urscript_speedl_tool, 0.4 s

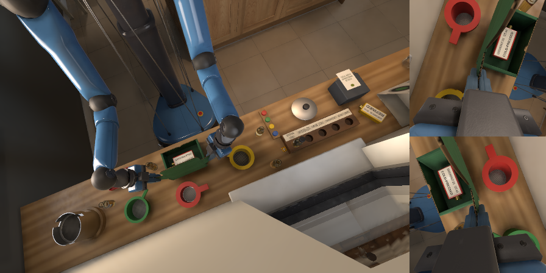R -283 785 56, 46 89 6, 17 -2 -99, 7. L -54 785 147, -37 89 -26, -53 2 85, 7. Base. Camera 1741, -10 95 28, 99 10 0

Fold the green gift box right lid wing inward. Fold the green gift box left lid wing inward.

speedl(in_tool([0.010, -0.049, 0.005, -0.56, 0.02, 1.05]), a=5) # right
rq_move(255) # right
speedl(in_tool([0.012, 0.051, 0.006, 0.58, 0.02, -1.09]), a=5) # left
rq_move(255) # left
set_base([0.000, 0.000, 0.000])
